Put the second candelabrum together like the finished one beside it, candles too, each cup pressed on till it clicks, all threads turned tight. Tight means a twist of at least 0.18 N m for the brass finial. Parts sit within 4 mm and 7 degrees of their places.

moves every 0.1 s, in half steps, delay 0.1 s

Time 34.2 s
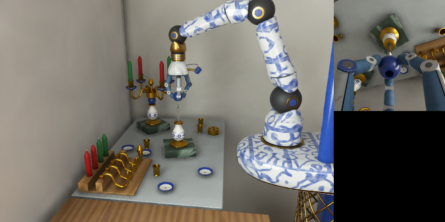C518 R511590565500600502413501451034t500476646i521512646m476513646e580504527

R500538500
R500544500e480508493
R500554500
R500558500
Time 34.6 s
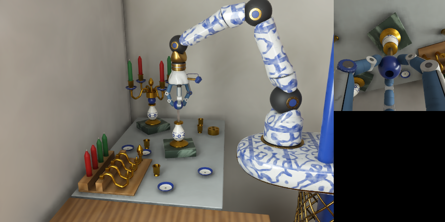C518 R511600565499600502413501451034t500476646i521512646m476514646e577506526

R501556502
R501540502
R500524500
R500512500
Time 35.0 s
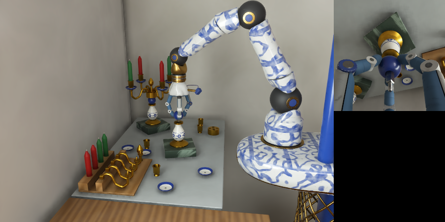C518 R511610565499600503413501451034t500477646i521512646m476514646e572508527

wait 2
Rt500509497i487494495m513493495
R500498500t500503499i496498499m505498499
Rt500499500i501500500m499500500
R500494500t500499500i501501500m499500500
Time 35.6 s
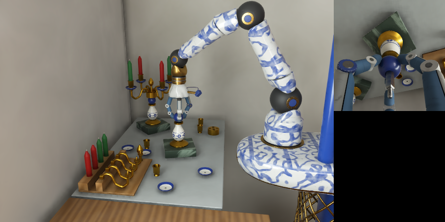C518 R511611565499600502413501451036t500476646i522513647m475514647e572508527

R503474501t500498500i501501500m499501500
R508454502500502500500t500498500i502501500m499501500
R535454508500508500500t500494500i505503500m496503500
R563470517500514500500t500488500i510506500m491505500
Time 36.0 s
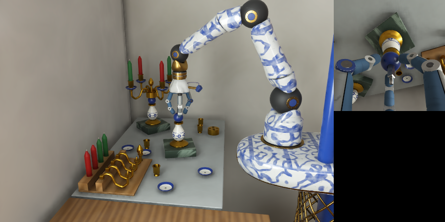C518 R514604565499600503412500453042t500472647i524514647m473516647e578505527

R591494533498528501500t500485500i513507500m488507500
R604516551497542499500m492505500
R603536565499548498500m497502500
R595548572499548498500
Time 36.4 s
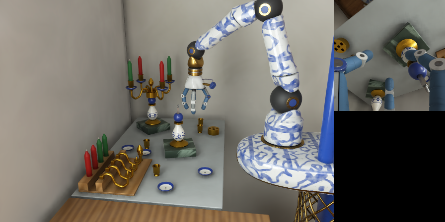C518 R534606575499600502403499477069t500458647i536521647m463522647e590502530

R585556578499548498500
R575562586499548498500
R565566592499548498500
R557568594500548500500e421538551
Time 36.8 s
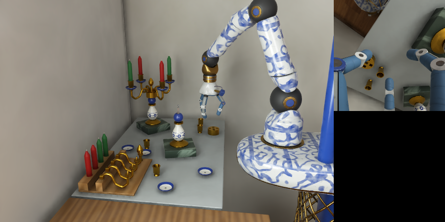C518 R550618592500600500401500512069t500457647i537521647m463521647e582505537

R546570598500546500500
R535568595502542499500
R523558579502528499500
R509546555500514500500
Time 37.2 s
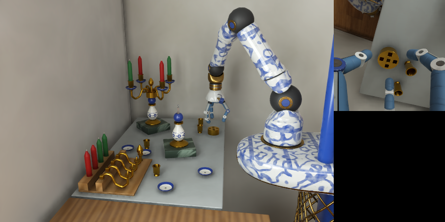C518 R558632611500600500408500540069t500457647i537521647m463521647e567515551

R502526527
R499510510
hold
hold
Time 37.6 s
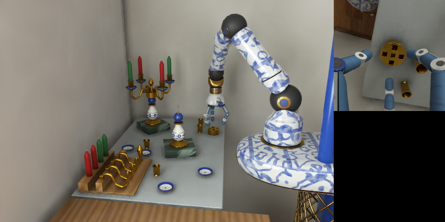C518 R558636614500600499409500541069t500457647i537521647m463521647e565518555

hold
R492524491503500501500
R487548482
R489554485
R497542495
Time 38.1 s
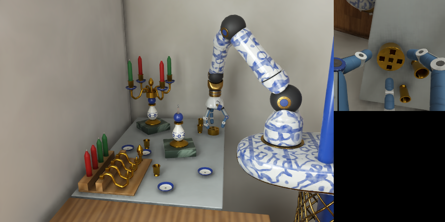C518 R557642612500600501409500541069t500457647i537521647m463521647e562521557

R502524499
hold
hold
hold
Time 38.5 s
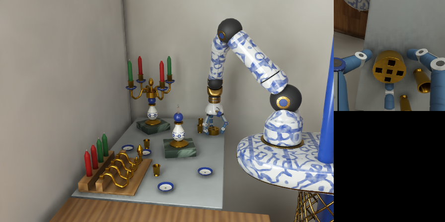C518 R557647612500600501409499541069t500457647i537521647m463521647e562522559

Rt500505500i495497500m505497500
hold
Rt500505500i495497499m505497499
Rt500505500i495497499m500500499
Rt500505500i495497500
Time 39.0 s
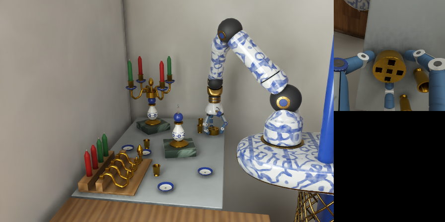C518 R557647612500600501409499541060t500463647i532519647m466520647e562522559

Rt500505500
Rt500505500i496498500
Rt500503499m504498499
Rt500509497i488493496m512493497
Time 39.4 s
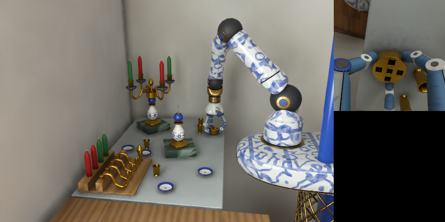C518 R557647612500600501409499541054t500467647i528517647m465520646e562522558

Rt500514495i481488492m520488494
R497488499t500516494i479487490m521488493
R495464496
R487436486500498500500i480489491
R474408471500496500500e522458434
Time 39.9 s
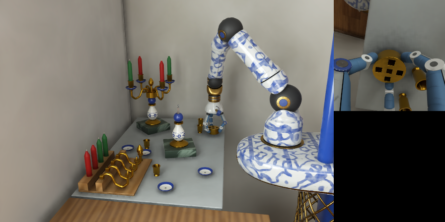C518 R556642611500600501409500541052t500468646i527515646m467519646e564519554

R461394458500496500500
R453388451500494500500
R451390448500494500500
R449392444499494498500
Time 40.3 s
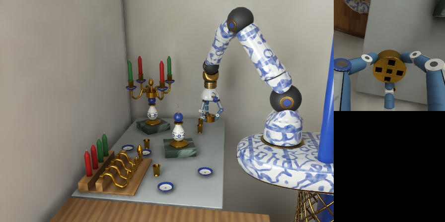C518 R548621603499600501407499538052t500468646i527516646m466519646e573509539

R445392442497494499500
R445394442498494501500
R445398442500494500500
R443398438499494498500
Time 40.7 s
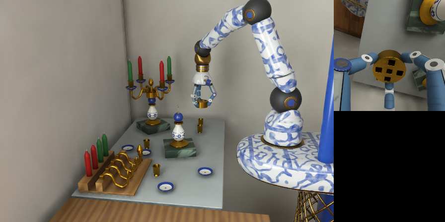C518 R537599591499600501406499534052t500468646i527516646m466519646e584503531

R437402435497492499500
R436406433498492501500
R434414430498494501500
R433424428500496500500
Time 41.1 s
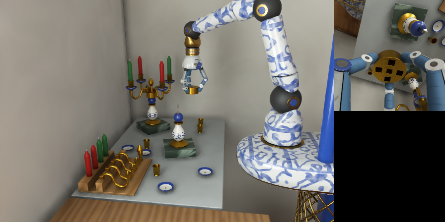C518 R524579578500600501404499529052t500468646i527516646m466519646e588502528

R439448436500496500500e474508478
R453478451
R473496469
R487500486498500501500
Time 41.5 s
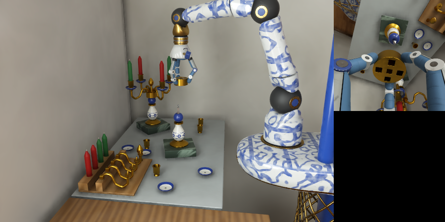C518 R512571566500600501404500528052t500468646i527516646m467519646e583504524

R498500497
hold
hold
hold
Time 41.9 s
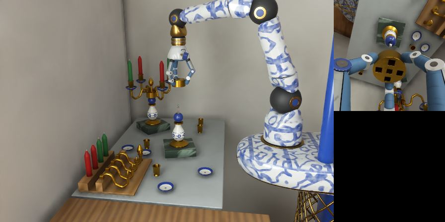C518 R512572565500600500404500528052t500468646i527516646m466519646e583504524

R499522498
R496550498
R495572496502498499500
R496576498
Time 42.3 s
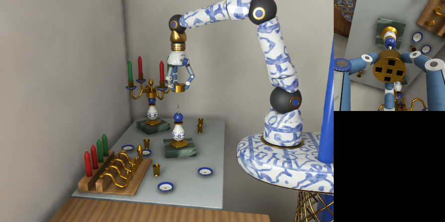C518 R511581564500600501404500527052t500468646i527516646m466519646e581504524

R499568498
R499554498
R500540500
R500532500
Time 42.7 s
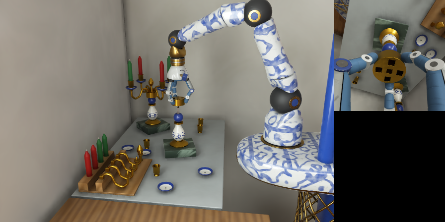C518 R510594564500600501404500527052t500468646i527516646m466519646e577506523

R500530500
R502530499
R500528500
R501518502
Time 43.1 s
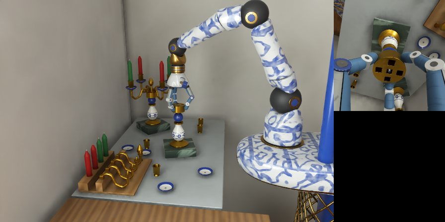C518 R510601564500600501404500526052t500468646i527515646m467519646e574507523

hold
R501500502
hold
hold
R500498500t500508498i490494497m511494498
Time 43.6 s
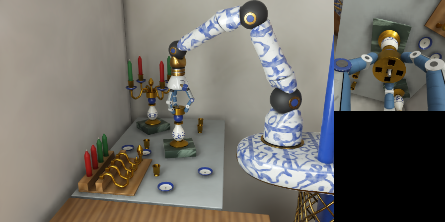C518 R510602564500600501404500527053t500468646i528516647m466520646e574507523

Rt500501500i499500500m501500500
Rt500499500i501500500m499500500
R500494500t500498500i501501500m499501500
R500478500t500498500i501501500m499501500
R500464500t500498500i502501500m498501500
R501472502t500491500i508505500m494503500
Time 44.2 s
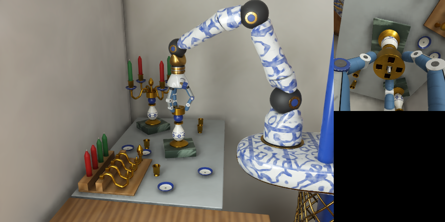C518 R510598564500600501404500527058t500465647i530517647m464521646e576506523

R500488500t500492500
Rm497502500
Rm501500500
Rt500499500m503499500
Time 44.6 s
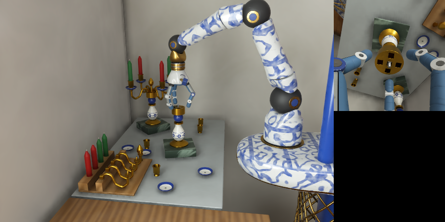C518 R510596564500600501404500527071t500457646i537521647m460523646e576506523

R500490500e499492494
R500474500e499476494
R500458500e501460497
R501448502e503454501
R500448500e504454500
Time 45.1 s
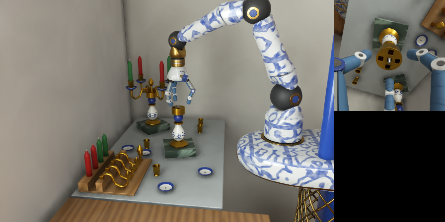C518 R510590564500600501404500526070t500457646i537521647m462522646e576499523

R502454499e502456499
R500456500e502456499
R500460500e500456500
R500472500e495462499
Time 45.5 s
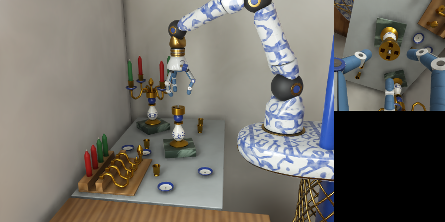C518 R511580564500600501404500527070t500457646i537521647m462522646e576490523

hold
hold
hold
hold
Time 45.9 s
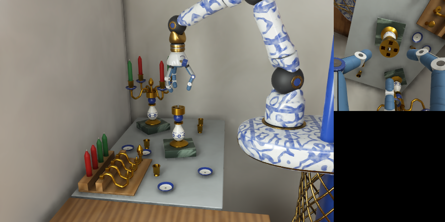C518 R511578564500600501404500527070t500457646i537521647m462522646e576488522

hold
R486486487501502502500t500504500i496498500m503497500
R469478472500506504500t500510500i491495500m508495500
R447496450502518511500t500512500i489494500m510494500
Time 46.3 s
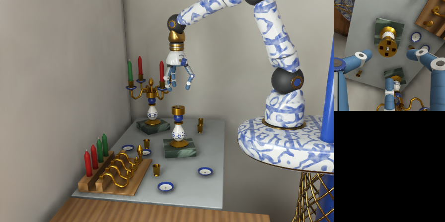C518 R508575561499600502404498528063t500461647i534520647m465520646e576488522

R428524433500530516500t500512500i489494500m510494500
R419548425500540521500t500512500i490494500m510494500
R421564424499544526500t500505500i495497500m509495500
R425574428497546527500t500504500i496497500m504498500
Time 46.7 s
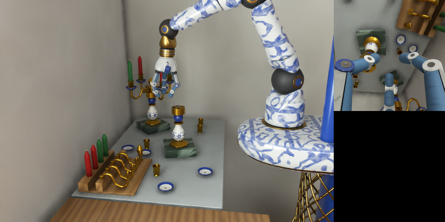C518 R491584547486599504416486552035t500475647i522513647m477513647e570491514

R427578431494546529500i497498499
R428584433492544530500t500508498i491495496m507496497
R431586434492544530500t500503499i496498499m504498499
R432588435489544529500t500499501i501501501m500500501
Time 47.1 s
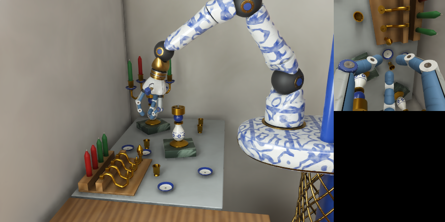C518 R476601532469595507441474576023t500480645i516509645m482510645e561499505

R433590437488542530500t500497501
R435590441487540529500m498501501
R440588445487534526500
R451576457491522519500
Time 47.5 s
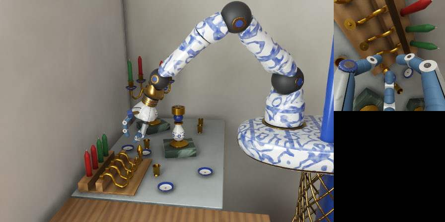C518 R462620520454588510469473591029t500477647i519511647m480512647e551512496

R467558471494512510500
R484532484
R494512494499500503500
hold
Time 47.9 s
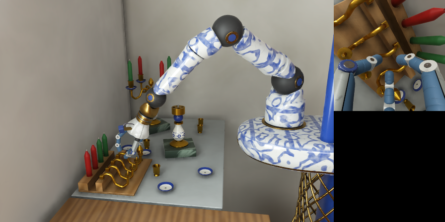C518 R457628515450586511476474593029t500477646i520511647m480512647e546518495

hold
R483510498
R467522496
R461534500
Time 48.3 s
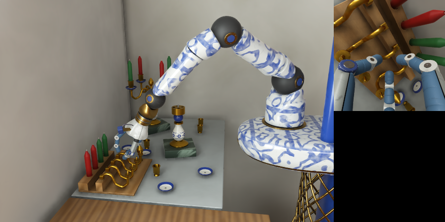C518 R454630515450586511475474593029t500477646i520511647m480512647e544521495

R465538504
R474532506498498501500
R483522503e484524505
R492510502e494514497
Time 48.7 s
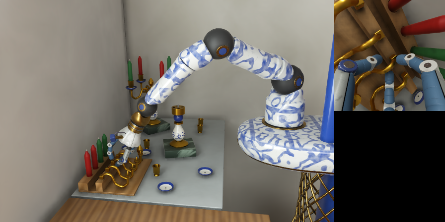C518 R448637516450586510475475593029t500477646i520512647m480512647e539529495

Re498506497
R500500500
hold
Rt500503500i498498500m503498500
R500500500t500505500i496497500m504497500
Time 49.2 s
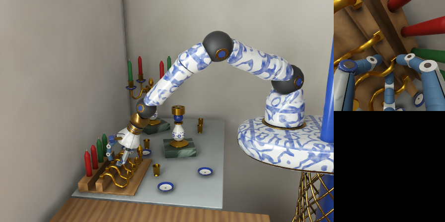C518 R448637516450586509475475593029t500477646i520511647m480512647e539530495

R499500498i496497500m505497500
Rt500505500i495498500m505497500
Rt500505500i495498500m505497500
Rt500505500i497499500m505497500
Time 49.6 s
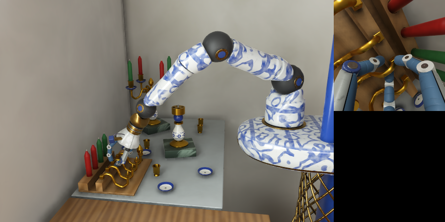C518 R447637516450586509474475593018t500483647i516509647m486508647e539530495

Rt500505500i499500499m505497500
Rt500505500i500500499m505497500
Rt500505500m505497500
Rt500505500
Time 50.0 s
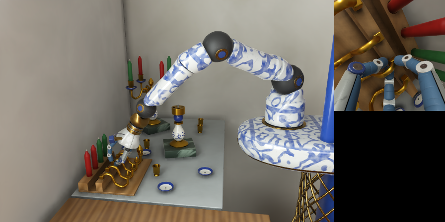C518 R448637516450586509475475593010t500490647i516509647m491505647e539530495

Rt500505500m501500499
Rt500501499i496498498m505498497
R500500500t500503497i492496496m509495495
Rt500504496i490494495m511494494
